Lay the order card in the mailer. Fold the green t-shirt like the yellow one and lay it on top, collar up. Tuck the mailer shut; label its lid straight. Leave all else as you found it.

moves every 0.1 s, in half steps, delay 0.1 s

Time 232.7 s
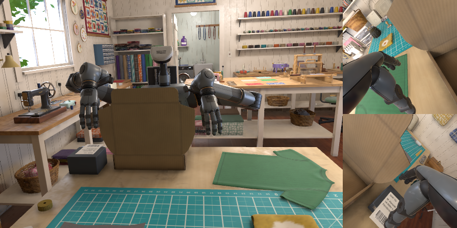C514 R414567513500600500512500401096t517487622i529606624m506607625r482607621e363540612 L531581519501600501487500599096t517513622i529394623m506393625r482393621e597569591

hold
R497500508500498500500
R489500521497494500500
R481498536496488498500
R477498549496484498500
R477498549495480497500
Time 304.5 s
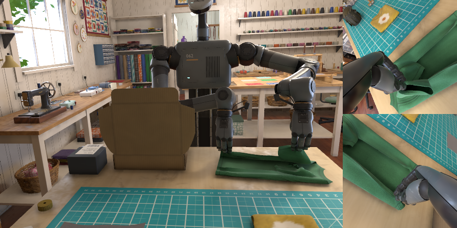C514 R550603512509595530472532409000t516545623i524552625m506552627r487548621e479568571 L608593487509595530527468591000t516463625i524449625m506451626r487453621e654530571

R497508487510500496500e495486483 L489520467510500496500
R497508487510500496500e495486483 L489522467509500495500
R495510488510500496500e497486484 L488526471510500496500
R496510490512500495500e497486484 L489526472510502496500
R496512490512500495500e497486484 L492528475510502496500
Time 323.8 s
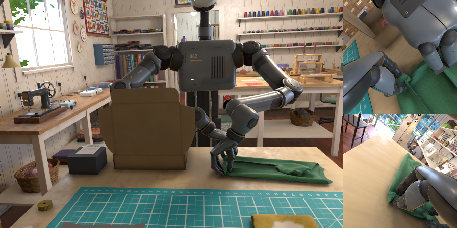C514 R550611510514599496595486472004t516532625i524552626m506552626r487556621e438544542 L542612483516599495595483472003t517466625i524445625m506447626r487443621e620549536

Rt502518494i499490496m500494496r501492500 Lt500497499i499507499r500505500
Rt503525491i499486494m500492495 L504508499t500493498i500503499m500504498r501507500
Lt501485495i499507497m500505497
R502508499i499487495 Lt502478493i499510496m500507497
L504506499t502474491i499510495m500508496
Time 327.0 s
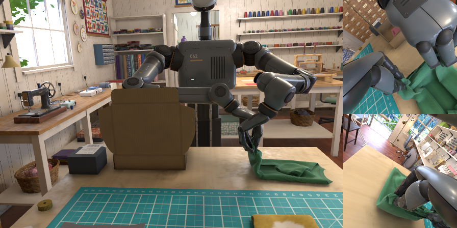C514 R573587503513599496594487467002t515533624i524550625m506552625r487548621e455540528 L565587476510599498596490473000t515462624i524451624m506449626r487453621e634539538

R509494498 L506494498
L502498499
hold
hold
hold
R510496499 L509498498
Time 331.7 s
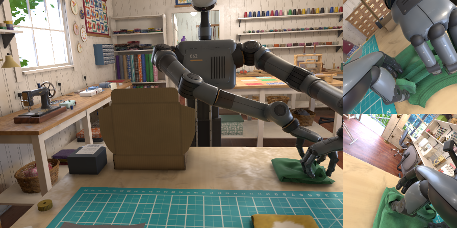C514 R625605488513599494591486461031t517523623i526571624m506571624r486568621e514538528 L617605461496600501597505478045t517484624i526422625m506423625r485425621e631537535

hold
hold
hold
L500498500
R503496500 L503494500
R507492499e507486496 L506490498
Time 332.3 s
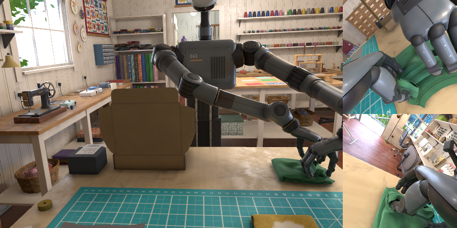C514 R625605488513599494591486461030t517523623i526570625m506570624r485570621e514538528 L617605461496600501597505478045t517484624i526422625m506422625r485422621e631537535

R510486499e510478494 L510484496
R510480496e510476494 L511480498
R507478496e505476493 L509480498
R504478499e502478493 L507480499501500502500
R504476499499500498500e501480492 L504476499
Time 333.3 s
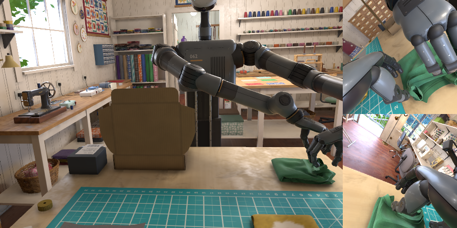C514 R628595487515599494590484460030t517523624i526570625m506570624r485570621e516527525 L621595460495600501597505478045t517484624i526422625m506422625r485422621e634533535

R502486499 L502486499
R502490499 L503488500
R501494502
hold
hold
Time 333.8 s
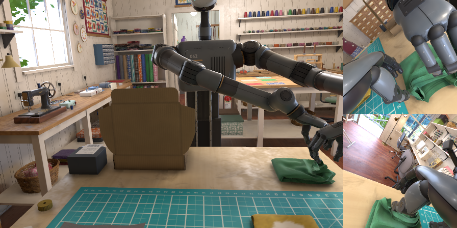C514 R629591487515599493590483460030t517523624i526570625m506570624r485570621e516524524 L621591459495600501598505479045t517484624i526422625m506422625r485422621e635532535

hold
B497500496
B488500482
R498498501 L498498501 B475501463
R495496504499500498500 L494494505 B464502446
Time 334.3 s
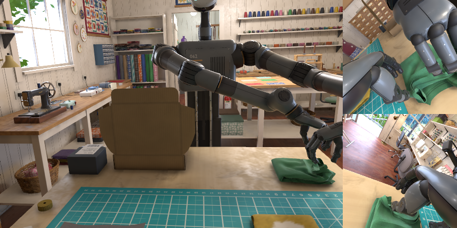C514 R626592486515599493589484458030t517523624i526570625m506570624r485570621e515524526 L617592459495600502597506476045t517484624i526422625m506422625r485422621e634532536

R491492508 B458502437
L491492508 B457503437
B461502443
B469502456
L510506494501500502500 B481501475
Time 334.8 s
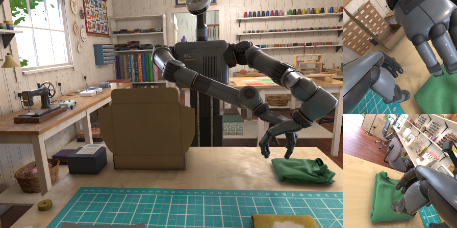C514 R597591493514598489577482439030t517523624i526570625m506570624r485570621e498524554 L582591468496600502589505455045t517484624i526422625m506422625r485422621e616532537

R505506493
R503504495 L503504495
hold
hold
hold
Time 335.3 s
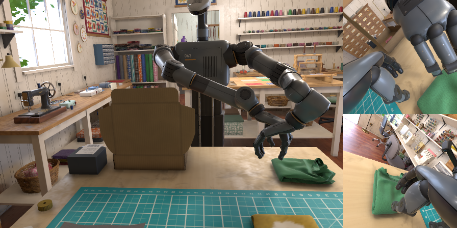C514 R595592493513599489576483437030t517523624i526570625m506570624r485570621e496524560 L580592469495600503588506453045t517484624i526422625m506422625r485422621e613532539

hold
hold
hold
hold
hold
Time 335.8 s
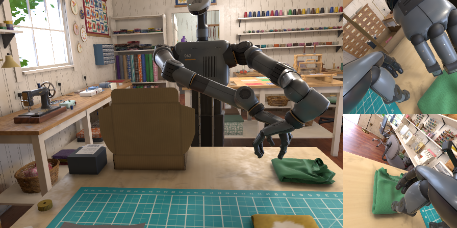C514 R595591494513599489576483437030t517523624i526570625m506570624r485570621e496524560 L580591470495600503588506453045t517484624i526422625m506422625r485422621e613532539

R479496513t500496500i500504500m500505500r500504500 Lt500501500
R457492527499500498500t500493500i501507500m500508500r499507500 L500498503499500498500
R434488537t500493500 L500498503499498498500
R419486544499500498500 L501498502499498498500
R413486550499500498500 L501498502497498497500
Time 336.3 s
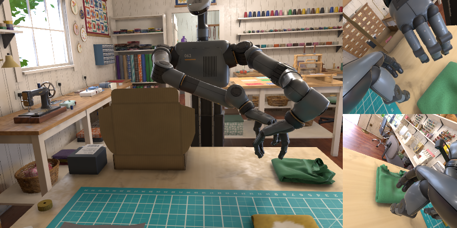C514 R584590499514598488576482437043t517517624i526577625m506577624r485577621e484525559 L580591470496600502588505453046t517485624i526422625m506422625r485422621e614532539

R412486551500500497500e391498518 L503498503499496496500
R412486548500500497500e395490526 L505498506499496496500
R412488545500500497500 L505498506497496497500
R408490541500500497500 L507498505496496495500
R406490535500502494500 L507498508496494493500
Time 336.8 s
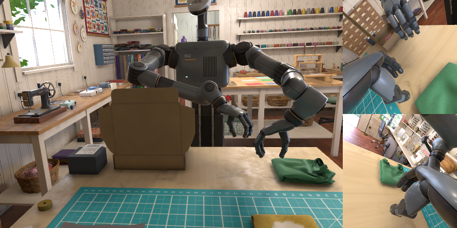C514 R561586512517598486575478437045t517516624i526577625m506578624r485577621e455525565 L581591471499600500590501456046t517485624i526422625m506422625r485422621e618532541

R402490530500502494500 L506498510496492490500
R402492528500504494500 L506498510496492490500
R401494523500504494500e423480564 L509498511496492490500
R401494520502504493500e429472568 L508498512496490490500
R401494518502504493500e434468571 L508500512495490488500
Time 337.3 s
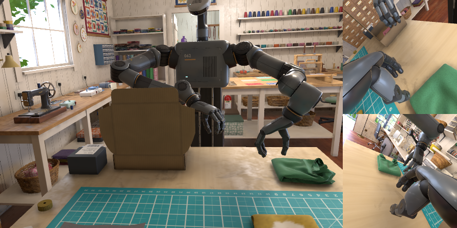C514 R535583519522596485571474435045t517516624i526577625m506578624r485577621e431524580 L583590473509600497592491463046t517485624i526422625m506422625r485422621e625533545

R400494516501504492500e443468574 L508500512495490488500
R400494516502506490500 L509500513495492488500
R400494516504506489500 L508500512494492490500
R400496516505506488500 L505504512496492490500
R399494512507508486500 L504504510496492490500
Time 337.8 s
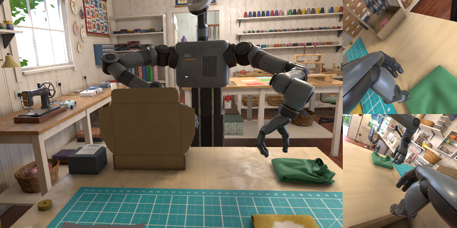C514 R508581523530594485565468431045t517516624i526577625m506578624r485577621e416515600 L586591476520598494594479471046t517485624i526422625m506422625r485422621e631532549

R400494510505508485500 L502506511496494490500
R399494509507508483500 L504508510497494487500
R399494509508508482500 L504508510498494489500
R399492506510508481500 L501508510496494490500
R399492506511510479500 L501510510496496490500
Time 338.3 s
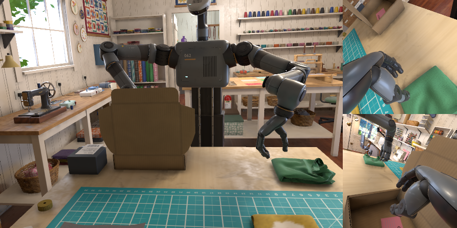C514 R481579526544589488554463424045t517516624i526577625m506578624r485577621e411500614 L587592479531595493592469478046t517485624i526422625m506422625r485422621e634532551

R399492506511510479500 L502510509496496490500
R400490505513512478500 L501510507498496491500
R399486500514512477500 L502510506498496491500
R401484496514514474500 L502512506499498493500
R404484494516516473500 L503514503499500493500
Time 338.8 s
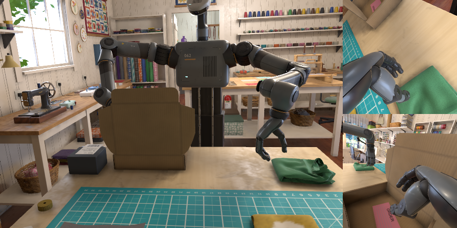C514 R454576527560580492538463415045t517516624i526577625m506578624r485577621e411495619 L588595481539592492590460482046t517485624i526422625m506422625r485422621e635532552

R408484493517516471500e499514498 L500514503499500493500
R416482492517516471500e499516496 L501512502499500493500
R421482489515518471500 L501512504499500496500
R426480485515518471500 L503512503499500496500
R432480483516518473500 L504514502
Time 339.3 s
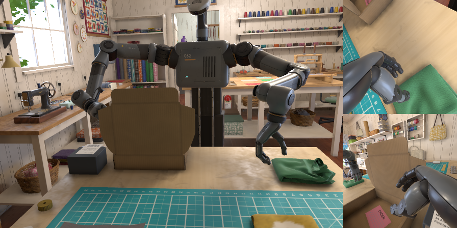C514 R431570524578562492514470406045t517516624i526577625m506578624r485577621e411498618 L588599482544589491588455483046t517485624i526422625m506422625r485422621e634533552

R439478479514518474500 L503512500499500498500
R445478477514520474500 L501510502499500498500
R452478473514520474500 L501508502
R455476470516520476500 L500508500
R461476468516520476500 L502508499
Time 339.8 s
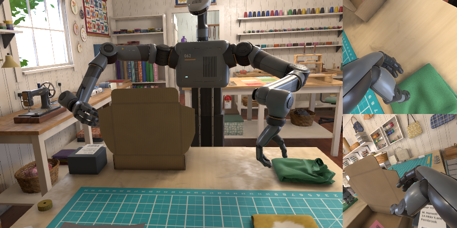C514 R416563518589543485491483402045t517516624i526577625m506578624r485577621e412502613 L589601482546588491587453483046t517485624i526422625m506422625r485422621e634534552

R464478468516520476500 L503508500
R469480471513518478500 L503506500
R476484479510514484500 L501504502
R482488486505510488500 L500502500
R491494492502506493500 L500502500
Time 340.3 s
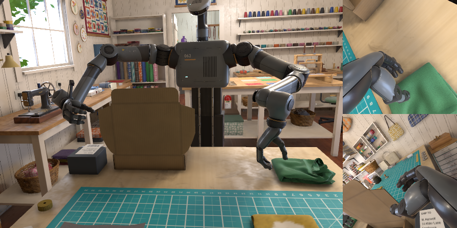C514 R408557510593527475475499403045t517516624i526577625m506578624r485577621e413504609 L589603482546588491587453483046t517485624i526422625m506422625r485422621e634535552

R497498497502502499500
hold
hold
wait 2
L501498502
hold
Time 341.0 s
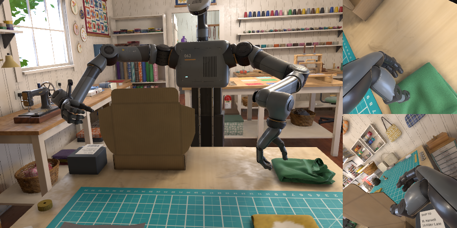C514 R407557509593526474473500404045t517516624i526577625m506578624r485577621e413504609 L589603482546588491587453483046t517485624i526422625m506422625r485422621e634535552

hold
hold
L501504502
L504512502
L507516502
L508518503
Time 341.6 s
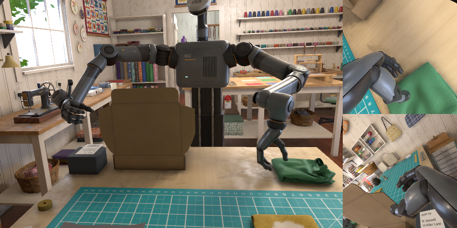C514 R407557509593526474473500404045t517516624i526577625m506578624r485577621e413504609 L590605482546588491587453483046t517485624i526422625m506422625r485422621e634535553

L507518502
L507518502
L506512500
L503508500
L501504502
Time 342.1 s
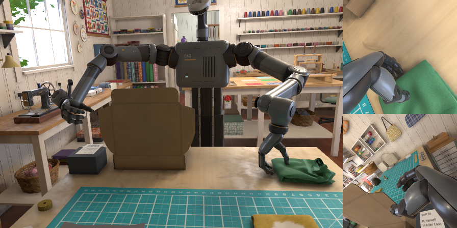C514 R407557509593526474473500404045t517516624i526577625m506578624r485577621e413504609 L591609483546589491587453483046t517485624i526422625m506422625r485422621e634537554

L501504502
hold
Li500498501
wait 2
Li500497500
hold
Li500496500
hold
Li500496500
L504506499t500494500i500504500m500505500r500506500
L506506498
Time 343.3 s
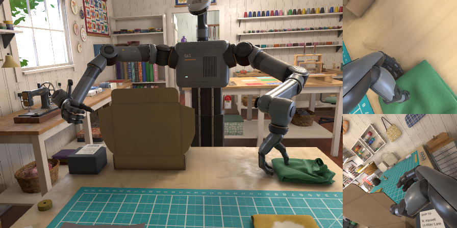C514 R407557509593526474473500404045t517516624i526577625m506578624r485577621e413504609 L591609483545589490587454483045t517485624i526423625m506422625r485422621e634537554

L509506498m500505500r501506499
L509504498t500495500i500504500m500506500r501506499
L509504498t500495500i500504501m500505500r500506500
L509504498t500495500m500506500
L509504498t500495500i500504500m500506500r500504500
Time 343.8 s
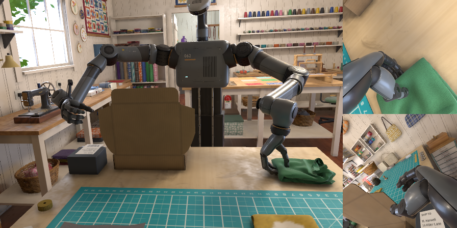C514 R407557509593526474473500404045t517516624i526577625m506578624r485577621e413504609 L593610482545589491587454483028t517476624i525431625m506432625r486432621e634537554

L510504496t500495500i499506500m500506500r500505500
L509504498t500495500i499506500m500506500r500505500
Lt500495500i500505500m500506500r500505500
L500502500t500494500i499506500m500506500r500505500
L500504500t500494500i499506500m500506500r500505500
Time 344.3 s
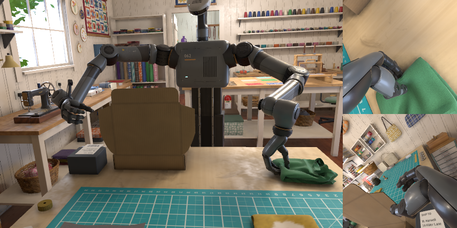C514 R408557509593526474473500404045t517516624i526577625m506578624r485577621e413504609 L595611482546589491587453483013t517469624i525439625m506441625r486439621e634537554

L500506500t500494500i499506500m500506500r500505500
L500506500t500493499i499507499m500506499r500506500
L500506500t500492499i499507499m500507499r500506500
Lt500495499i499506499m500507499r501506500
Lt500496499i499506499r501506500
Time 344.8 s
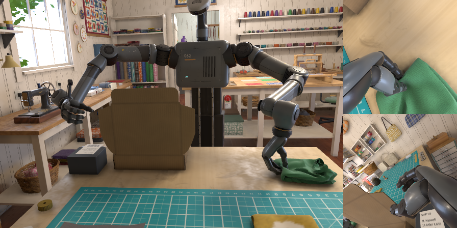C514 R407557509593526474473500404045t517516624i526577625m506578624r485577621e413504609 L594612482546588490587453483002t517466625i524447625m506447626r487447621e634538554

L503504500502500499500t501487496m500504497
Lt502479494i499509497m500505497r500503499
Lt503473491i499511495m500507496
hold
Li499512495
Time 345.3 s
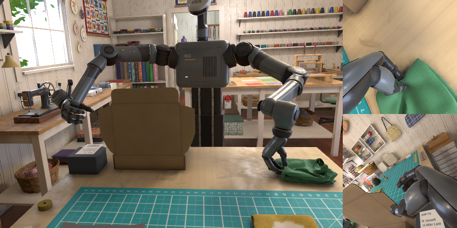C514 R407557509593526474473500404045t517516624i526577625m506578624r485577621e413504609 L595612482546588491587453483000t516465625i524448625m506448626r487452621e634538554

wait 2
R500500500 L503494500
L503486500500500503500
L504476502500498503500
L506468500501498504500
L506462500501498504500
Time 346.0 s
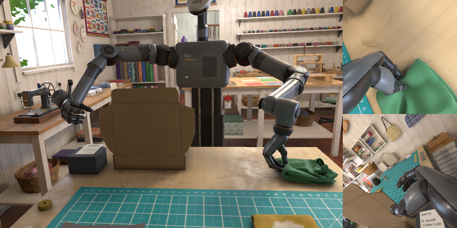C514 R407557509593526474473500404045t517516624i526577625m506578624r485577621e413504609 L595609482545589491587454483000t516464625i524448625m506448626r487452621e635536554

L504464502501498504500
L503464503501498504500
L503464503502500506500
L503462503501500507500
L502464506501498507500
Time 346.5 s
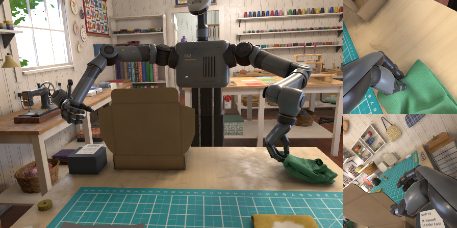C514 R407557509593526474473500404045t517516624i526577625m506578624r485577621e413504609 L596599482541591492589458484000t516464625i524448625m506448626r487452621e638532555

L502464506502498506500
L501464504502500506500
L500464503501500507500
L501470504
L501476504501498504500
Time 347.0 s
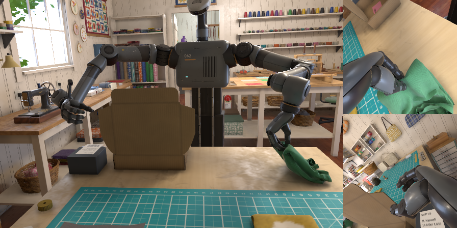C514 R407557509593526474473500404045t517516624i526577625m506578624r485577621e413504609 L596590484536593493592464484000t516464625i524448625m506448626r487452621e641529557

L503484503
L501492502
hold
hold
hold
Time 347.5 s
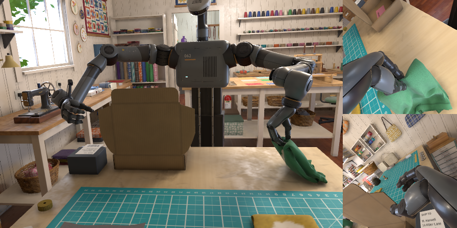C514 R407557509593526474473500404045t517516624i526577625m506578624r485577621e413504609 L596586484534594494593466485000t516464625i524448625m506448626r487452621e642527558

hold
hold
L499500498
hold
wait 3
L500488506500500503500
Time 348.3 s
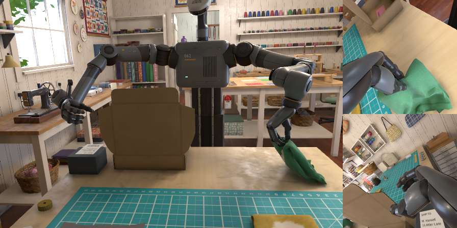C514 R407557509593526474473500404045t517516624i526577625m506578624r485577621e413504609 L596586484534594494593466484000t516464625i524448625m506448626r487452621e642527557

L497476508501500504500
L496466511501498507500
L493460514502498509500
L495458515501498510500
L492458515502500511500
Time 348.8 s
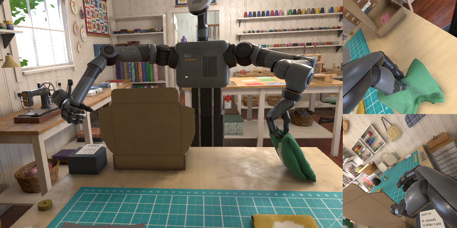C514 R407557509593526474473500404045t517516624i526577625m506578624r485577621e413504609 L595578487529596495595471485000t516464625i524448625m506448626r487452621e644525559

L489458518504500510500
L486460518502498509500
L485462519502498509500e512478511
L480464523502498509500
L477468523502498509500
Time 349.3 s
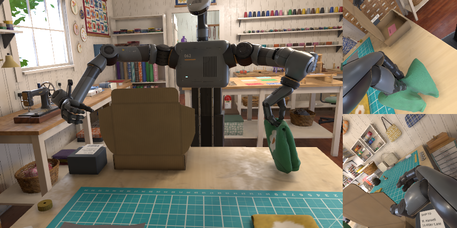C514 R407557509593526474473500404045t517516624i526577625m506578624r485577621e413504609 L591568492520598497597480486000t516464625i524447625m506448626r487452621e648520562

L474472525502498509500
L474472525501498510500
L473474527502500509500
L471476525502500509500
L471476525501498507500
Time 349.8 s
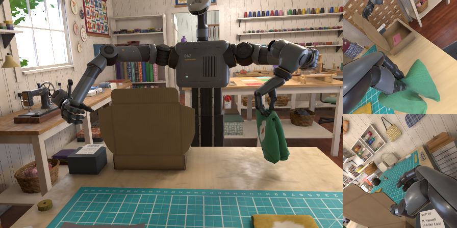C514 R407557509593526474473500404045t517516624i526577625m506578624r485577621e413504609 L583560498512599498598488487000t516464625i524447625m506448626r487452621e650517565

L470476526501498507500
L470478526502498509500
L473478524502498509500
L476480521501498507500
L480484517
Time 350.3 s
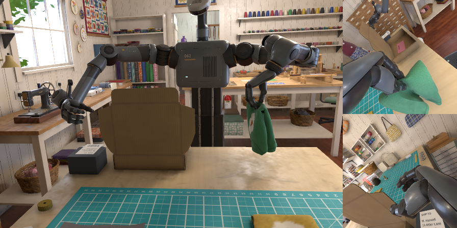C514 R407557509593526474473500404045t517516624i526577625m506578624r485577621e413504609 L575554505505600499599495488000t516464625i524447625m506448626r487452621e651515567

L486490512500500503500
L492494507500500503500
hold
hold
hold
